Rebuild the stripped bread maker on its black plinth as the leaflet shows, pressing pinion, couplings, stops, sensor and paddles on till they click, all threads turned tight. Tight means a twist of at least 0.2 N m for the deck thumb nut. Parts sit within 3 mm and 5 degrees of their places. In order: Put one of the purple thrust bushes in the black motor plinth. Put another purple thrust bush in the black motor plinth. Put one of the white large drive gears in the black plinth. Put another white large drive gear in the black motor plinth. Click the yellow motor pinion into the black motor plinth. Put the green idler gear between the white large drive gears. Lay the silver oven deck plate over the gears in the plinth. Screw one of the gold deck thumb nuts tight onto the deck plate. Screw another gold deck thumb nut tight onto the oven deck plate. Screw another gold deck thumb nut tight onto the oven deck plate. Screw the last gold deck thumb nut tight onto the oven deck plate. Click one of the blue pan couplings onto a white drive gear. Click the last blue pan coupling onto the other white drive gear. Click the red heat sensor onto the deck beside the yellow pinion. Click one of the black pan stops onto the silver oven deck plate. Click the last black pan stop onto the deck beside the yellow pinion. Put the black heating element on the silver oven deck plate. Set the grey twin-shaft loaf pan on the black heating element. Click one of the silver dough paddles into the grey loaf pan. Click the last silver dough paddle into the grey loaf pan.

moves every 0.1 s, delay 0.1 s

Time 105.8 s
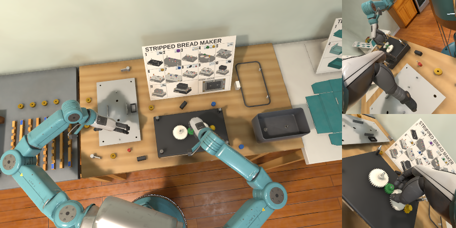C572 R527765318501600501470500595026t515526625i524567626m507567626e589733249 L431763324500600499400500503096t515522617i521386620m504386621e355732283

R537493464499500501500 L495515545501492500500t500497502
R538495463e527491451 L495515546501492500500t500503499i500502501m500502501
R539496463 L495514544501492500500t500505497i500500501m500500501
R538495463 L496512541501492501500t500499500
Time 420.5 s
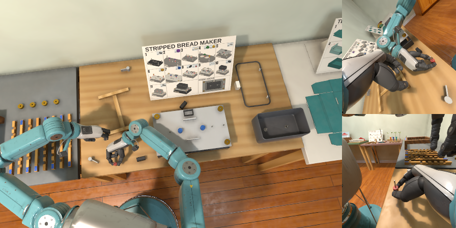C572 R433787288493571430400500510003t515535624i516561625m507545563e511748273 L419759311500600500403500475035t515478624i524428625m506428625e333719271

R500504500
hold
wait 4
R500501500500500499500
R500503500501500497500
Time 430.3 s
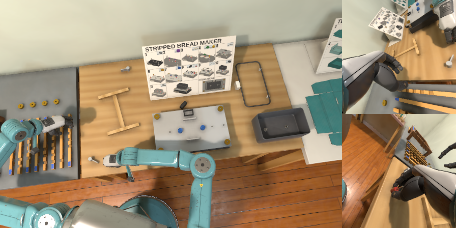C572 R432789287500600500400500510010t515533625i524559626m507556626e526730276 L380759321500600500424500435035t515478624i524428625m506428625e324723247

Rt502518494i498493497m499495496
Ri498493497
R500497500i498491497m500494498
R500490500i498489497
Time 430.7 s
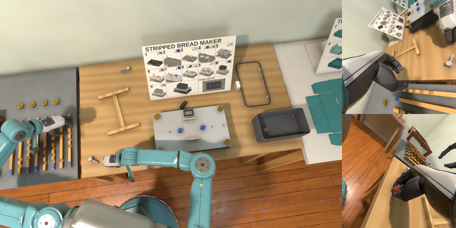C572 R432789287500600500400500510006t515537624i524560626m506556625e526729276 L380759321500600500424500435035t515478624i524428625m506428625e324723247

R500479500t502514496e501485501
R500466500e502478501
R501456500e503475500
R505451501e507472498
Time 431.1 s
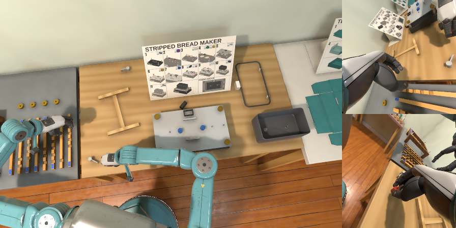C572 R432776287500600501400500510006t515536625i524559626m506555625e527721276 L380759321500600500424500435035t515478624i524428625m506428625e324723247

R514454504499502500500e513475496
R528464510499506500500t502516494i498490496m500494497
R540477514500508500500t503518493i498489495m500493496
R547488517500509500500t503520492i497488495m499492496
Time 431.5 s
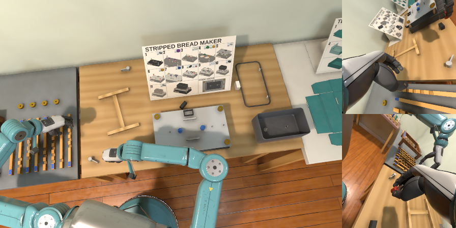C572 R443761290500600500401500517006t515536624i524559626m507555625e537713273 L380759321500600500424500435035t515478624i524428625m506428625e324723247

R550495517500509500500t503519493
R550498517499509499500t502517494i497489496m499493497
R550498518499509499500t502515495i498489496m500494497e537499480
R550498518500509500500t503517494
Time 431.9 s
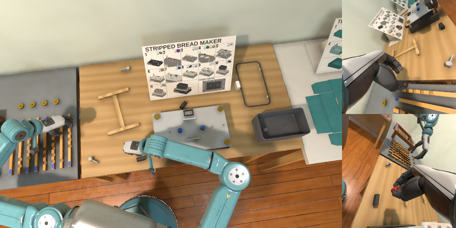C572 R464759298500600500404500530006t515536624i524559626m506555625e554714265 L380759321500600500424500435035t515478624i524428625m506428625e324723247

R550497518500510500500
R551498517500510499500
R550498518500510499500
R550498518500509500500
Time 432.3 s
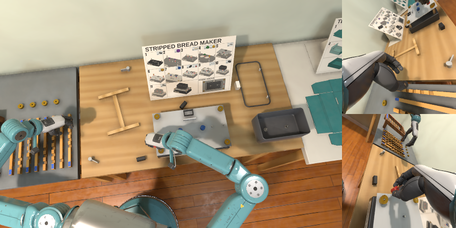C572 R485758305500600500410500543006t515536624i524559626m506555625e567716256 L380759321500600500424500435035t515478624i524428625m506428625e324723247

R550497518500509500500e520500479
R550497517500509499500
R550497517500510499500
R550498517499510500500
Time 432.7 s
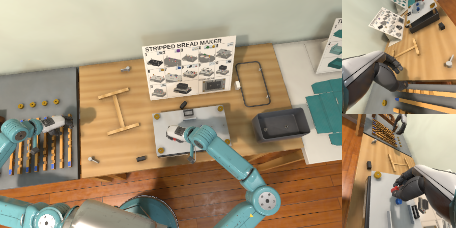C572 R507757312500600500416500555006t515536624i524559626m506555625e575716247 L380759321500600500424500435035t515478624i524428625m506428625e324723247

R551498518500510500500
R550498518500509499500
R550498518500509499500t503519493i498487495m500493496e506499491
R550497518500510500500t503520492e505497492
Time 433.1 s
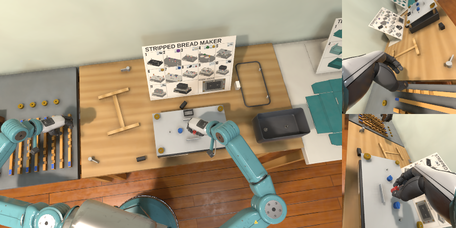C572 R528756319500600500425500566006t515536624i524559626m506555625e578718242 L380759321500600500424500435035t515478624i524428625m506428625e324723247

R550497517500510500500m499492496
R550497517500509499500i497487495
R548501517500509499500
R542509515500508499500
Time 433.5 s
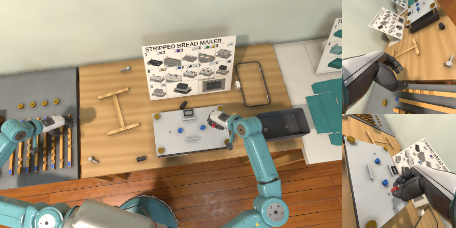C572 R549755326499600500435500576004t514537624i525559626m505553624e579718241 L380759321500600500424500435035t515478624i524428625m506428625e324723247

R532517511500506499500i496486495m501495498
R516519506
R505516502501501500500
R500509500t503517494i496485494m500496498
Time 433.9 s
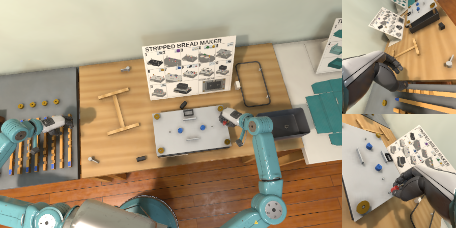C572 R558762329500600500439500579004t515538624i525560626m506553624e579721241 L380759321500600500424500435035t515478624i524428625m506428625e324723247

Rt502513496i497487495m500499499
hold
hold
hold
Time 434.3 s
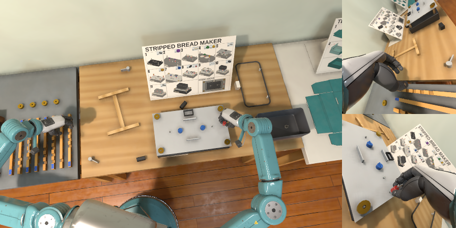C572 R558763329500600500439500579005t515537624i525560626m506554624e579722241 L380759321500600500424500435035t515478624i524428625m506428625e324723247

hold
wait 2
R501502500
R502504500
R501505500
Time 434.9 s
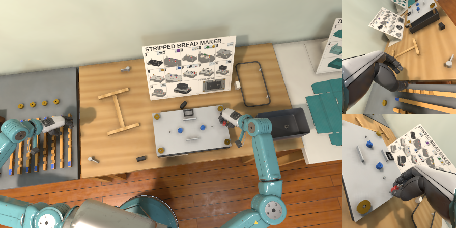C572 R558764329500600500439500579005t515537624i525560626m506554624e579722241 L380759321500600500424500435035t515478624i524428625m506428625e324723247

R500505500
R500506500i496486495m500499500
R500506500e500498500
R500506501
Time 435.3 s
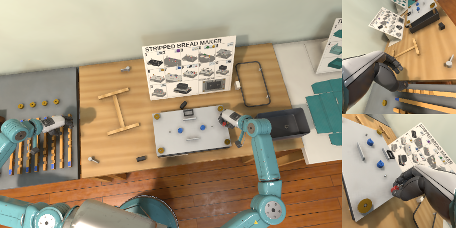C572 R558766329500600500439500579005t515537624i525560626m506554625e579723241 L380759321500600500424500435035t515478624i524428625m506428625e324723247

R500504500
R500503500
hold
Rt503515495
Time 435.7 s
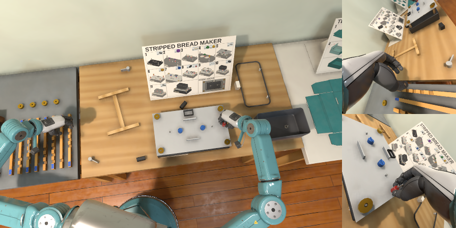C572 R558767329500600500439500579005t515537624i525559626m506554625e579722241 L380759321500600500424500435035t515478624i524428625m506428625e324723247

Rt503517494i496485494m500498499
Rt504520492i496483493m500496498
Rt504527488i495479491m499493496
R501501500t505528487
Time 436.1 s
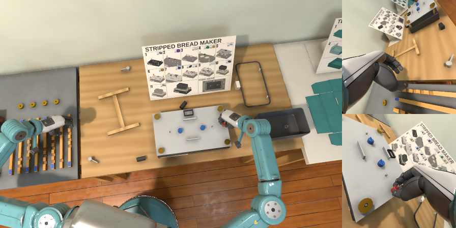C572 R558767329500600500439500579004t515538624i525559626m506553624e579722241 L380759321500600500424500435035t515478624i524428625m506428625e324723247

R501503500i495478490m500492496
R501504500m500492497
R501506500
R500507500i490478489m500497499
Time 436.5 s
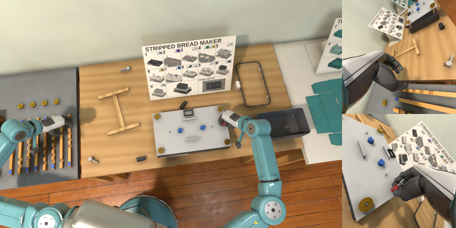C572 R559768329500600500439499579000t512541623i530556625m506550623e579723241 L380759321500600500424500435035t515478624i524428625m506428625e324723247

R500508500t506525488i491487495m499492495
R500510500
R501512500
R501514501t507525489i495483493m501494496
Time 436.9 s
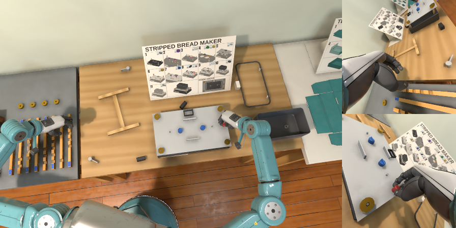C572 R558768328499600501439499579000t511541622i525560626m504549622e579723240 L380759320500600500424500435035t515478624i524428625m506428625e324723247

hold
hold
R500502501500500500500
R500501501
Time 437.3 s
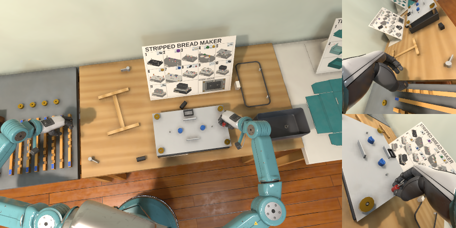C572 R559768329499600501439498579000t513541623i527560626m506549622e580723240 L380759321500600500424500435035t515478624i524428625m506428625e324723247

hold
hold
hold
hold
Rt503513495i496491497m499496498
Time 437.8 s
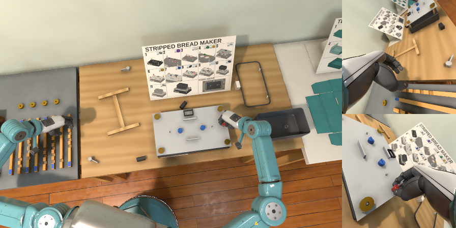C572 R559768329499600501439498579000t513541623i527560626m506549622e580723240 L380759321500600500424500435035t515478624i524428625m506428625e324723247

R499501502t499500500i500499500m500499500
Rt500499500i500501500m500501500
Rt500499500i500501500m501502500
Rt500499499i500502499m500504500
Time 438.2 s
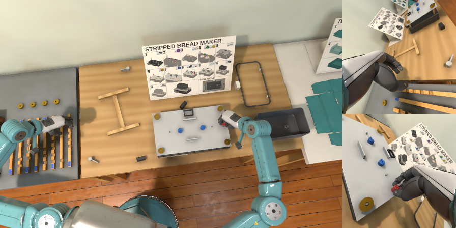C572 R559768329499600501439498579002t513538623i527562626m506549622e580723240 L380759321500600500424500435035t515478624i524428625m506428625e324723247

Rt500499499i500503499m500504500
Rt501491500i500507499m500514502
Rt502488501i498505500m500517503
Rt503490501i497502500m500513502
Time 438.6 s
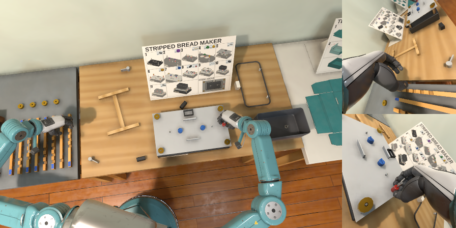C572 R558768329499600501439498579015t513533623i527567625m506559623e579723240 L380759321500600500424500435035t515478624i524428625m506428625e324723247

Rt502496501i497499500m500504501
hold
hold
R500499500499500500500t500501500i500499500
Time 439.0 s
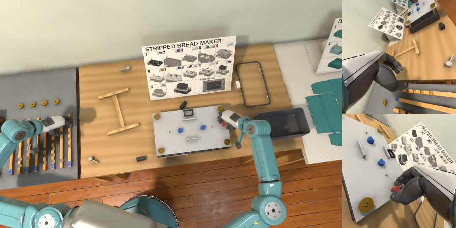C572 R558768329499600501439498579025t515527624i524567625m506566625e579723240 L380759321500600500424500435035t515478624i524428625m506428625e324723247

R499498500
R498497500499500499500
R498497500
R498498500
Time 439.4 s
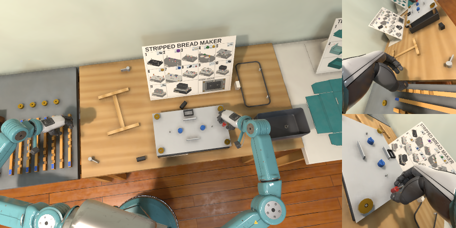C572 R558767329500600500439500579024t515527624i524566625m506566625e579723241 L380759321500600500424500435035t515478624i524428625m506428625e324723247

hold
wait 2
Rt500504500i500495500m500496500
hold
Rt500504500i500495500m500496500
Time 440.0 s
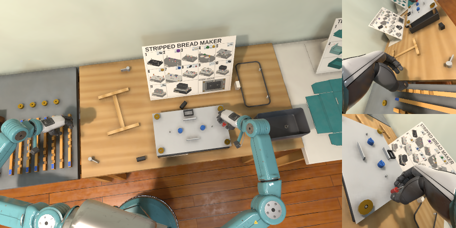C572 R558767329500600500439500579020t515529624i524564625m506564625e579723241 L380759321500600500424500435035t515478624i524428625m506428625e324723247

Rt500504500i500495500m500496500
Ri500495500m500496500
Rt500504500i500495500m500496500
Rt500499500i500499500m500496500
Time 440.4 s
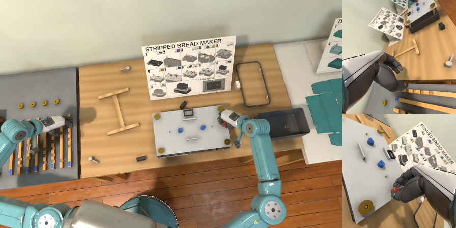C572 R558767329500600500439500579011t515533624i524558626m506559625e579723241 L380759321500600500424500435035t515478624i524428625m506428625e324723247

Rm500496500
Rt500506498i499496498m500499499
Rt501518495i498491497m500496497
Rt502523492i498488496m500493496
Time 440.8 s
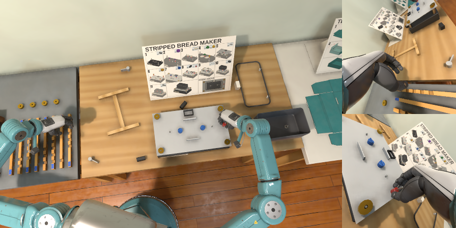C572 R558767329500600500439500579010t515533624i524557625m506557625e579723241 L380759321500600500424500435035t515478624i524428625m506428625e324723247

Rm499492496
Rt503519493i497488496m499491496
hold
hold
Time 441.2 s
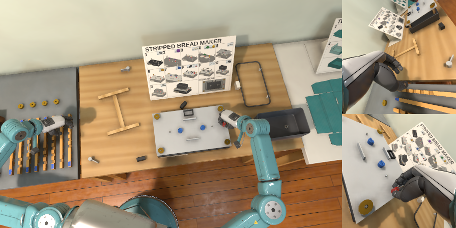C572 R558767329500600500439500579006t514536624i525557626m506557624e579723241 L380759321500600500424500435035t515478624i524428625m506428625e324723247

R500501500t504520492i497488495
R500503500
R501505500
R501507500t504522492i496487495m500491496
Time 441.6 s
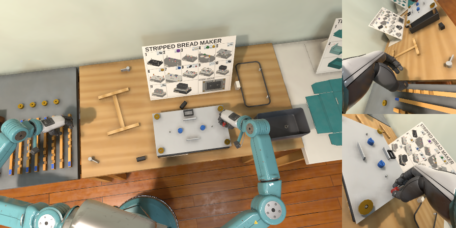C572 R558767329500600500439500579006t515536624i525556626m506557624e579723241 L380759321500600500424500435035t515478624i524428625m506428625e324723247

R500508500t504525490i496485494m500489495
R501510500t505528488i496484493m500488494
R501512499t505529487i496483493m499488494
R501514499
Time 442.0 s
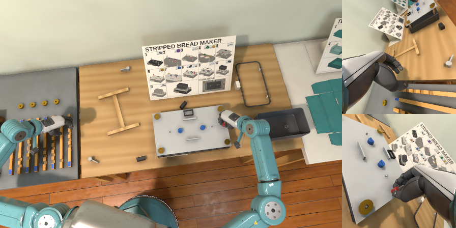C572 R558767329500600501439499579006t515536624i525556626m507556624e579723241 L380759321500600500424500435035t515478624i524428625m506428625e324723247

R501515499
R501516500
R502517500
hold
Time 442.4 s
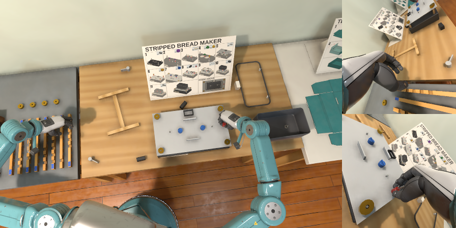C572 R557768329499600502439498579006t514535624i523556625m505556624e579724240 L380759320500600500424500435035t515478624i524428625m506428625e324723247

R501502502500500500500
hold
hold
hold
Rt504530486i497484493
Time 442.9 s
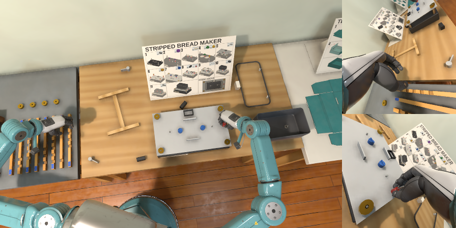C572 R557767329499600502439498579006t514535624i523556626m505555624e580724240 L380759321500600500424500435035t515478624i524428625m506428625e324723247

hold
R500501501
hold
R500501501
hold
R500500500
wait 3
Rt503521491i497489495m500491495
Rt501506498i499497499m500497499
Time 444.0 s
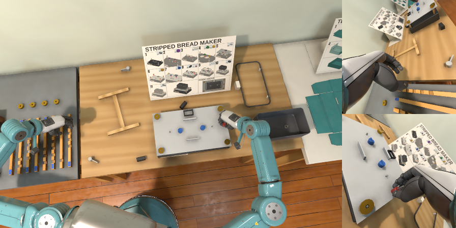C572 R558767329499600502439498579005t514536624i525556625m505556624e580724240 L380759321500600500424500435035t515478624i524428625m506428625e324723247

Rt500499500i500501500m500501500
Rt500499500i500501500m500501500
Rt500499500i500502500m500502500
Rt500499500i500502500m500503500
Rt500495500i500508500m500507500
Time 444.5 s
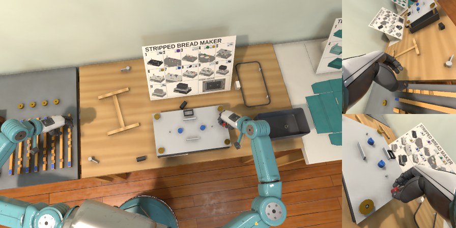C572 R558767329499600502439498579011t514533624i525558626m505558624e580723240 L380759321500600500424500435035t515478624i524428625m506428625e324723247

Rt501492500i499509499m501510500
Rt501495500i499506500m501506501
Rt501498500
hold
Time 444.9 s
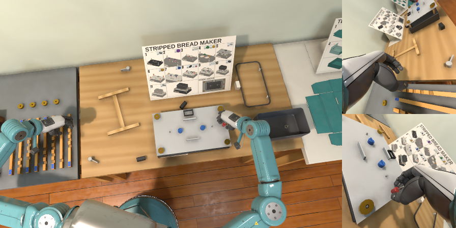C572 R558767329499600502439498579025t515527624i524566626m506567625e580724240 L380759321500600500424500435035t515478624i524428625m506428625e324723247

hold
R500493501t500498501i500503500m500503500
R497486501
R485482496499502500500t500498500
R470482489499504500500
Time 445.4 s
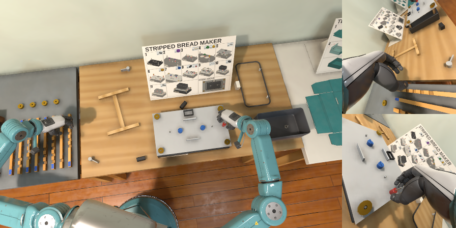C572 R556763329499600502439498579029t515525625i524569626m506569625e580722240 L380759321500600500424500435035t515478624i524428625m506428625e324723247

R458488484500506500500
R452496481500506500500
R449501480500506500500e501493498
R448502481500506500500e499491501
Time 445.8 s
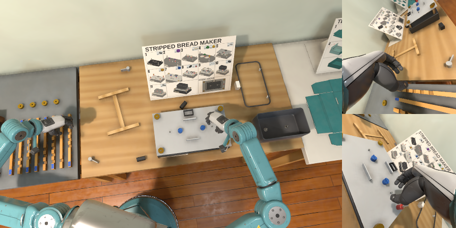C572 R539760322500600501446499584030t515524624i524569626m506569625e581718237 L380759321500600500424500435035t515478624i524428625m506428625e324723247

R448502481499507501500
R448501481499507501500
R449501480499506501500
R448501481500506501500
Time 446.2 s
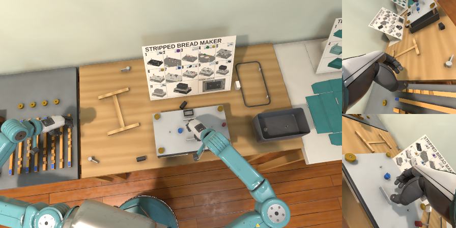C572 R516760314500600501454499589030t515524624i524569626m506569625e578716242 L380759321500600500424500435035t515478624i524428625m506428625e324723247

R448502481500507500500
R448502481499507500500e477491528
R449501481499507500500e472489530
R449501480500506500500e467491531
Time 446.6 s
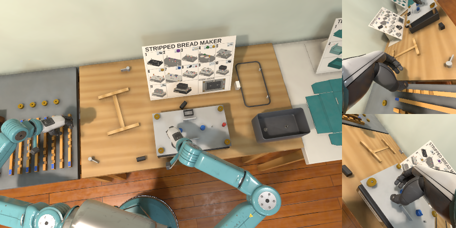C572 R495761306500600500463500593030t515524624i524569626m506570625e568712254 L380759321500600500424500435035t515478624i524428625m506428625e324723247

R448501480500506501500e460494532
R448502481500507501500e456493531
R450509482499506500500e454496529
R455517483499505500500
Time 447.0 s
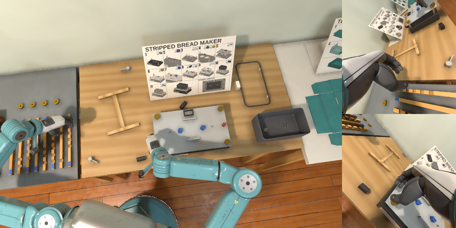C572 R473762298500600501472499596030t515524624i524569626m506570625e550710267 L380759321500600500424500435035t515478624i524428625m506428625e324723247

R469530488500504500500
R483539493
R493536497500501501500
R498525499
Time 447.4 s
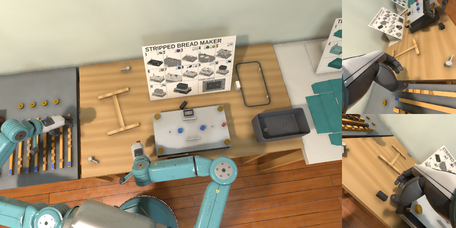C572 R461775294500600500476500597030t515524624i524569626m506570625e540718273 L380759321500600500424500435035t515478624i524428625m506428625e324723247

R500512500
hold
hold
hold
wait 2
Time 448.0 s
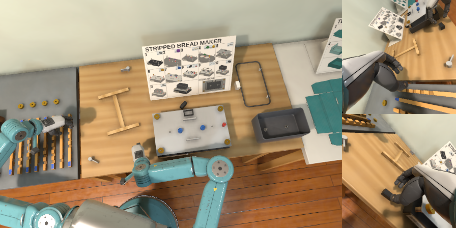C572 R461779294499600500477500597030t515524624i524569626m506570625e540720273 L380759321500600500424500435035t515478624i524428625m506428625e324723247

hold
R501508499
R501515499e498506501
R500521499e497509501
R500522499500500499500
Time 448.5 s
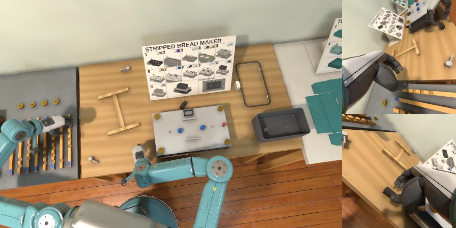C572 R461785294500600500477500597030t515524624i524569626m506570625e539722273 L380759321500600500424500435035t515478624i524428625m506428625e324723247

R500517499
R500511499
R500505500
hold
